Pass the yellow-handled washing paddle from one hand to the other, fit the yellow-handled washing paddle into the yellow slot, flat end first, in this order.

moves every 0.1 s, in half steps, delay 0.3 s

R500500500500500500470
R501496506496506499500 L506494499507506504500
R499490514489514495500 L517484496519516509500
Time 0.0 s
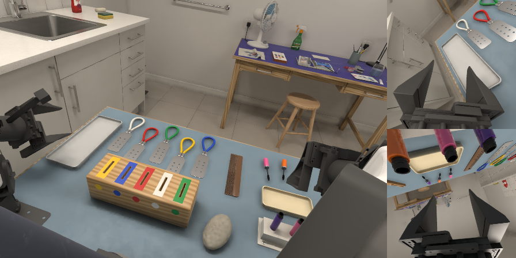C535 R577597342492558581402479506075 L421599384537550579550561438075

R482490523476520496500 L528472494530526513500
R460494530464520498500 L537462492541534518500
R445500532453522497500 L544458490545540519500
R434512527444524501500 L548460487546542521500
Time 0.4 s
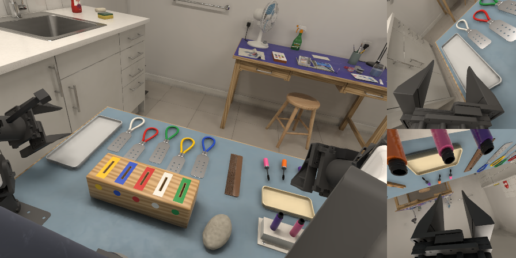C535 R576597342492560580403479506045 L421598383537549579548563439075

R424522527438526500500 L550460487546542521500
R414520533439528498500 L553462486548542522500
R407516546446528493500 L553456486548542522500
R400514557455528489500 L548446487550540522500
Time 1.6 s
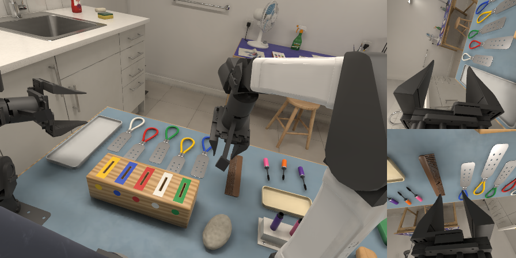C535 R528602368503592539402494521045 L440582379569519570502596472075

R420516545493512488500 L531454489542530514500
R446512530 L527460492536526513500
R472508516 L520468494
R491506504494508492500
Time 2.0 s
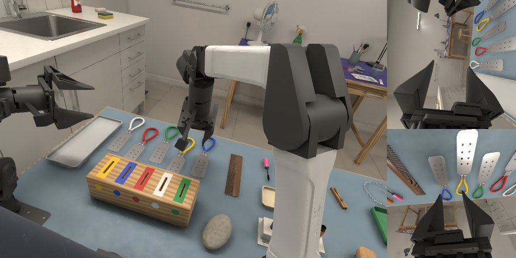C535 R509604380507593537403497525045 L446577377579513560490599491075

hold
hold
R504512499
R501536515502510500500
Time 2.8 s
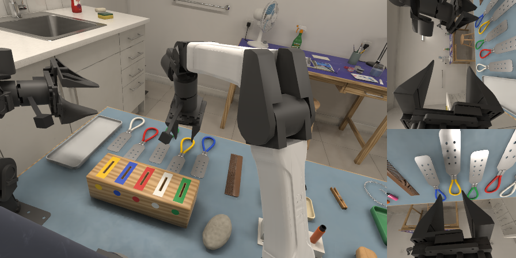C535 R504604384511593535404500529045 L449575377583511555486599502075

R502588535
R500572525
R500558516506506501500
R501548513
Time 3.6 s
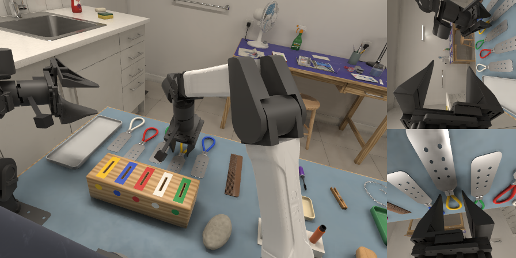C535 R503623389510592538407494537045 L449575377583511555486599502075

R507528504499504498460
R507528504499504498460
R508528502499504498462
hold
hold
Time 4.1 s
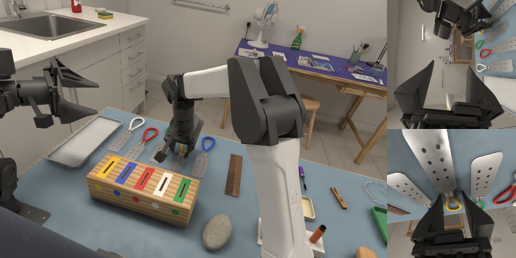C535 R503623389510592539407494537039 L449575377583511555486599502075

R508530500
R507506497497502497500 L507480497514508501500
R503466495494496499500 L512472495526514504500
R499420496498492501500 L521464491537522507500
R496374501506488508500 L530456487547528511500
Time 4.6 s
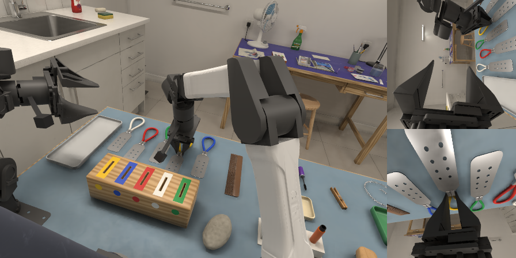C535 R503623389510591539407494537017 L449574377583511555486599502075

R490344498519478515500 L537452484551534512500
R493332476526468519500 L539450483555536511500
R500334455534460520500 L541452483555538511500
R508356440536454521500 L541456483553538511500
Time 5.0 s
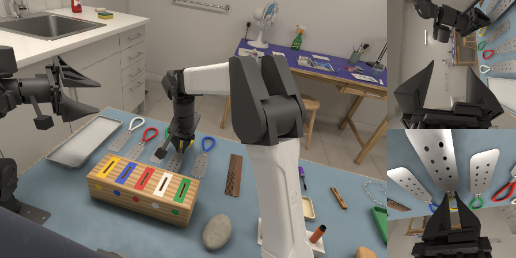C535 R503618389509592538407495536017 L451573376586508551485598510075

R509388434534452520500 L541458481553538511500
R505412437535450519500 L541460481549538510500
R498422446537448519500 L542466479547538511500
R495424452541448520500 L541472481545538511500
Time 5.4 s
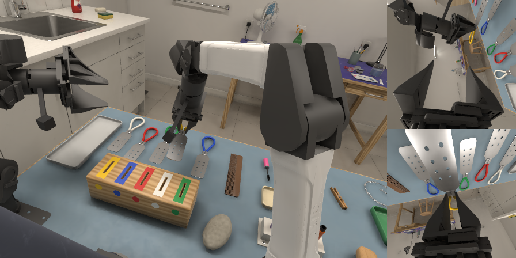C535 R503595385496586551404482522017 L457568374593504537483594531075

R491422459544448521500 L541474481543538510500
R489424467546448521500 L540476481541538510500
R488430471546446521500 L540478481540538512500
R488436474546446521500 L540476481543538510500
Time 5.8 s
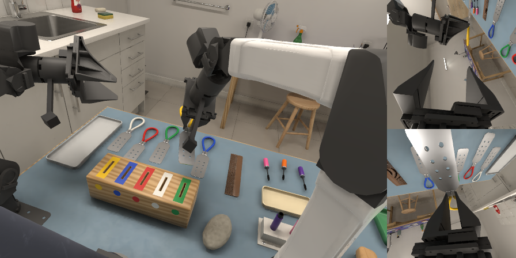C535 R505586374478578558403474499017 L463563372598503521486584552075

R489442477546446521500 L540476481543538510500
R489444477547446519500 L536478478543538510500
R487442476547446519500 L534482477540538512500
R485440476549444520500 L534484477540538512500
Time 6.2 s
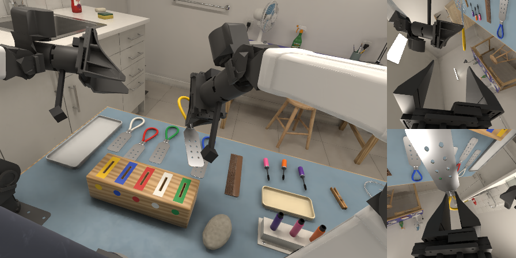C535 R506578367459565564409468474017 L469559370600505505493572569075

R486440474551444520500 L534486477540538514500
R486442472551444520500 L535492482540534514500
R487442470551444520500 L533494481541534516500
R487442468551444518500 L531496483541534518500
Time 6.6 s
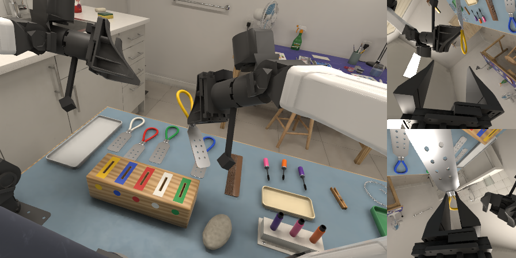C535 R507573363442551563419468451017 L475554368599510490503556583075

R487442466551444518500 L530494485543532518500
R488444462551444518500 L530492485543534518500
R490448463547448517500 L527494482539532517500
R494454466544452515500 L522496485535530517500
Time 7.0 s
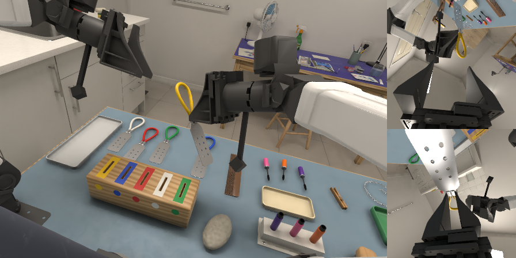C535 R507569360426536557434472431017 L481550366596517476515539591075

R494462472538460513500 L517500488529526515500
R495472478530468511500 L513504491524520512500
R496482483523476507500 L508508492516514510500
hold
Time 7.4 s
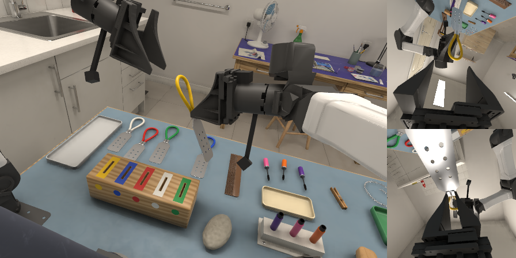C535 R507564356413521545451480415017 L488546365590527466529521593075

hold
hold
hold
L512502503504496499500
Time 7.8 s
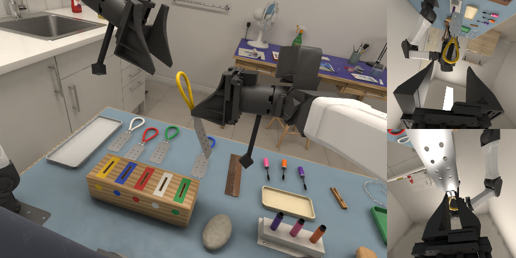C535 R507562354408514537461486409017 L490545364586534461536513592075

L520500501505492495500
L534504496507490489500
L540510487508488485500
L548508481508490483500
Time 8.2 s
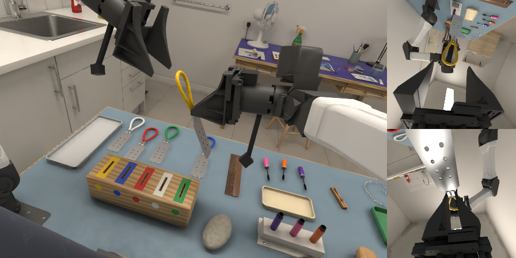C535 R507562354407514535463487408017 L489546363585535461537513592075

R500494500508496502500 L556510478506490483500
L568516483505492489500
L573524487501494494500
L568522489500494498500
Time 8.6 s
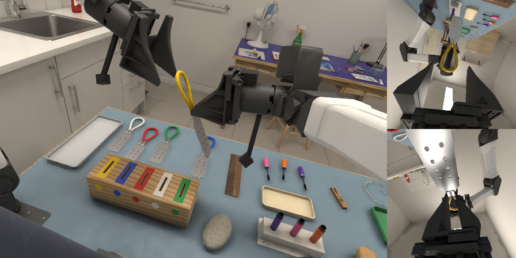C535 R507562354407513535463487408017 L493549360587533463535513593075

L557520495
L540522503498494501500
hold
hold
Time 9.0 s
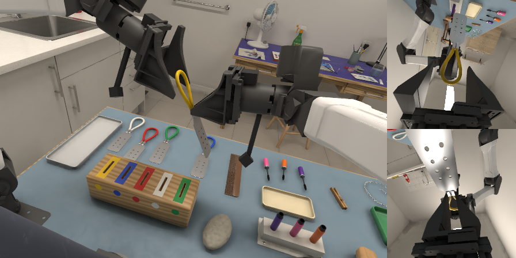C535 R507561354407513535463488408017 L501552355588530463536511593075

L511514507
L507512504500498502491
L499500504506498501500
L489488502510498500500
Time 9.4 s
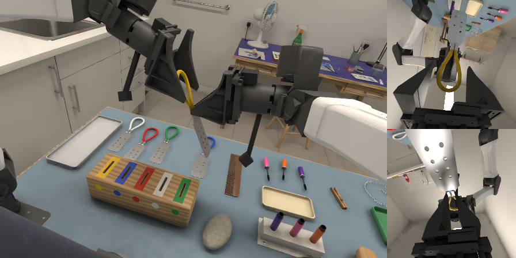C535 R507561354407513535464488408017 L505553355589529464534511593075

L487484501510498500460
L488484499510498500460
L491480502509498498460
L492482500507498497490
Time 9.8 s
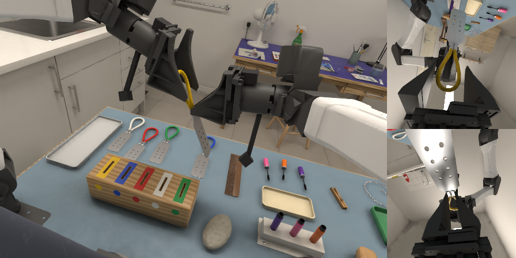C535 R507561354407513535464488408017 L505553356589529465534510594066

R501498496504496501528 L492484500507498497490
L492484500507498497490
hold
R500500498
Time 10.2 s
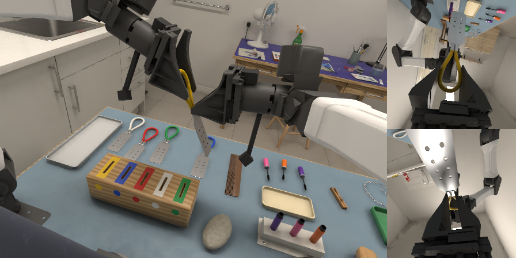C535 R507561354407513535463489408017 L505553356589530465534509594045

R511494490504496501500
R530486476504494499500
R549488466503494497500
R560496457499498494500
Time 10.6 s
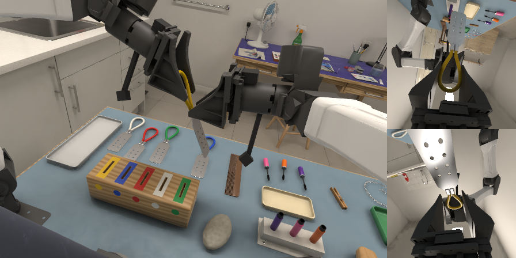C535 R507561354407512535464489407045 L505553356588532466533510594045

R549516448495498486500 L486482497507500497500
R529554439489496479500 L467490492509500504500
R509580436483496475500 L441498488513498513500
R499582442483496475500 L413504486519498523500
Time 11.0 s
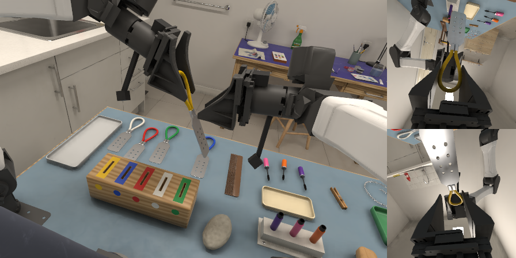C535 R513561353408514536462489408045 L505553356588532466533510594045

R498570456487498476500 L389510484525496533500
R499554469 L371514488528496538500
L363518488531496542500
L357522487531496544500
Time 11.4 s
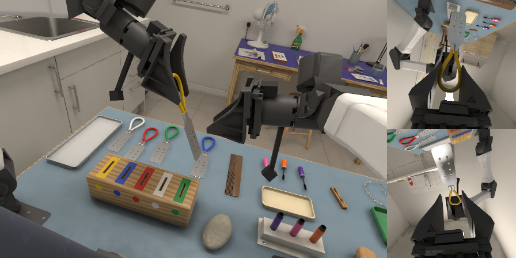C535 R516567346409523535462489408045 L500555354586538466533509594045

L360528485528496546500
L366532485524496545500
L384530487519498540500
L408526490517498531500
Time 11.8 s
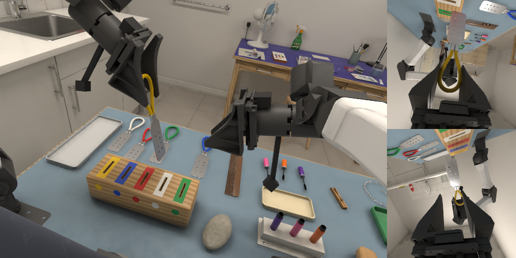C535 R516572343410529533462489408045 L484558353579555473530504595045

L433520494513500524500
hold
hold
hold
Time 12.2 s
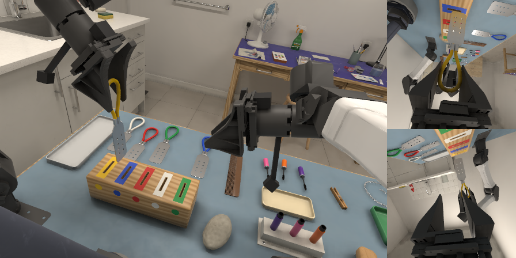C535 R516572343411530533462489408045 L469562350568571480528501596045

hold
L499506498499494496500
L508508494495490488500
L510514492493488486500
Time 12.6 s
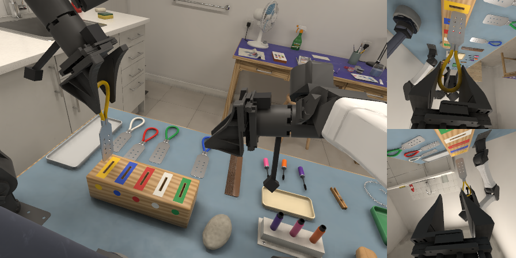C535 R516572343411530533462489408045 L464563350564575481528500596045

L514514495494488484500
L516512500
L516512504499494487500
L511514507502494492500
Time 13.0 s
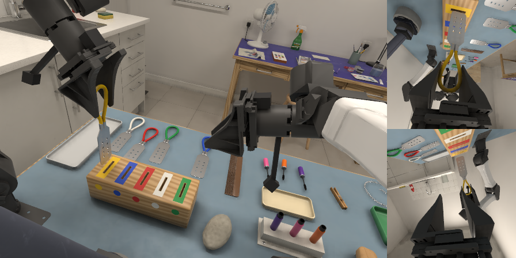C535 R516572343411530533462489408045 L464565349564575482526501597045

L504516507505494497500
L496516509504492501500
L489516510505492503500
L489512512503492503500
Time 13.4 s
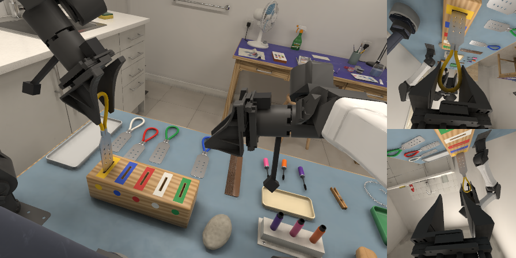C535 R516572343411530533462489408045 L464569348566573483522503597045

hold
hold
L490506508503494503500
hold
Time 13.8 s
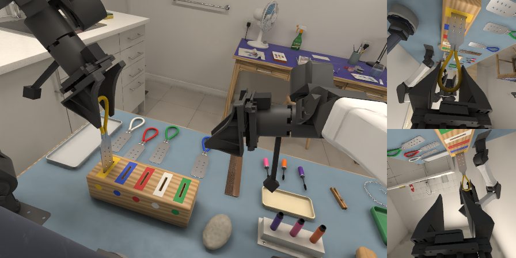C535 R516572343411530533462489408045 L464571349566573484521503598045

L492506506
L502510509505498497500
L512518509506500491500
L513536507
L513550507506498493500
L513550507505496495500
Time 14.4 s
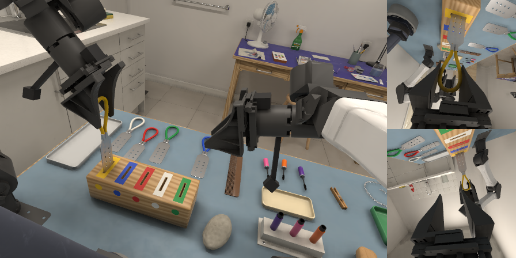C535 R516572343411530533462489408045 L464571349566573484520502598045

L513548507
L509542506
L505538505505498495500
L505524505505498495500
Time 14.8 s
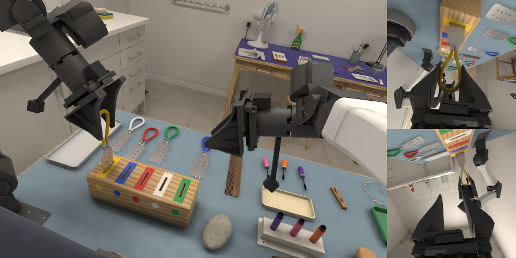C535 R516572343411530533462489408045 L464580348566573484520503598045

hold
hold
hold
L502518509503500503530
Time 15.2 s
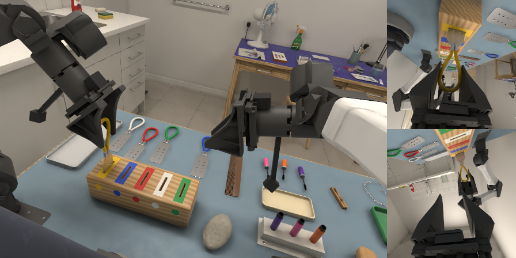C535 R516572343411530533462489408045 L464583348568572485519502598045

hold
hold
L501512506
L499504504
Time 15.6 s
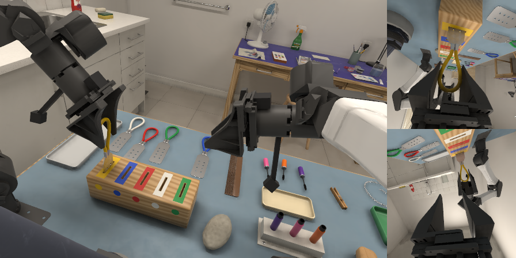C535 R516572343411530533462489408045 L465584348568571485519502598058

L489482495500504502500
L475450486496508499500
L464410485498510491500
L462372489503510478500
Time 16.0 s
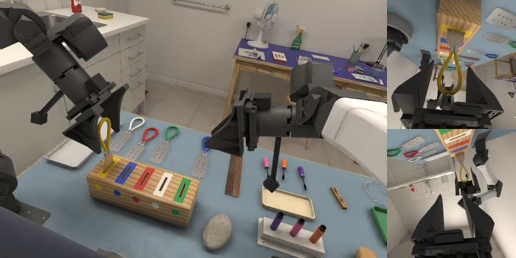C535 R516572343411530533462489408045 L465584348568572486519502598075

L459366490508508467500
L456380485511506462500
L459406482511506463500
L470432480507506471500
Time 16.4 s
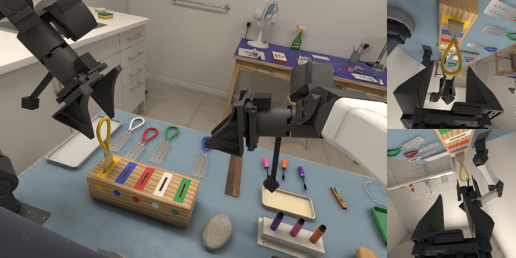C535 R516572343411530533462489408045 L461572350571569487519498598075

L484456482503508480500
L496474483
L500484484500508492500
hold
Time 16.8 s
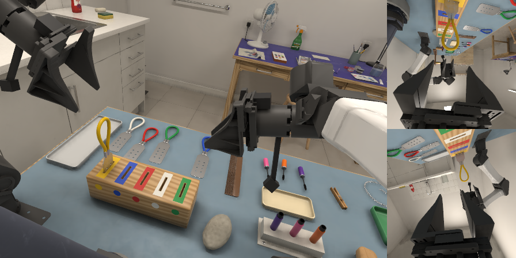C535 R516572343411530533462489408045 L455559351582557494516488598075

hold
hold
hold
hold
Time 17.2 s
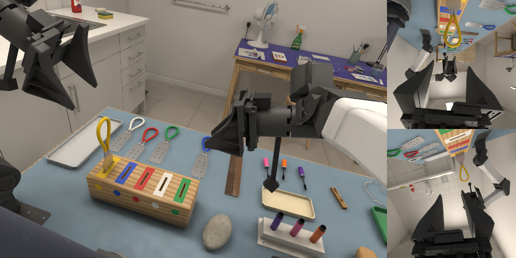C535 R516572343411530533462489408045 L455558350583555492518488598075

hold
hold
hold
hold
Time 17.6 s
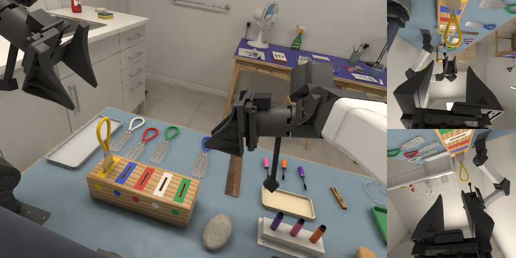C535 R516572343411530533462489408045 L455558350583555491518488598075

hold
hold
hold
hold
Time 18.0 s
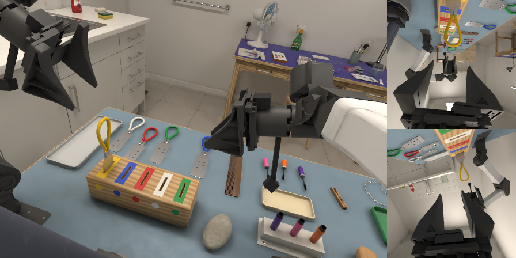C535 R516572343411530533462489408045 L455558350583555491518488598075

done
